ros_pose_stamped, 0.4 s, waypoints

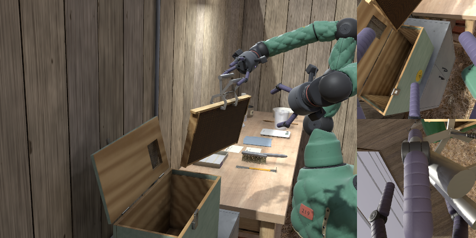R 346 -360 1555, 87 36 -35, -21 -37 -91, 79. L 439 74 1526, -15 -89 -42, -99 14 5, 102. Camera 1268 1025 1800, -44 -86 -25, -90 44 3
right_pose: {position: {x: 0.3458, y: -0.3599, z: 1.5548}, orientation: {x: -0.735, y: 0.365, z: -0.377, w: 0.429}}
right_gripper: {position: 0.0789}
left_pose: {position: {x: 0.4387, y: 0.0736, z: 1.5256}, orientation: {x: 0.564, y: -0.628, z: 0.335, w: 0.419}}
left_gripper: {position: 0.1020}

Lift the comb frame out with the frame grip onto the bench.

right_pose: {position: {x: 0.2633, y: -0.4639, z: 1.5345}, orientation: {x: -0.686, y: 0.447, z: -0.404, w: 0.408}}
right_gripper: {position: 0.0412}
left_pose: {position: {x: 0.4386, y: 0.0738, z: 1.5257}, orientation: {x: 0.564, y: -0.628, z: 0.335, w: 0.419}}
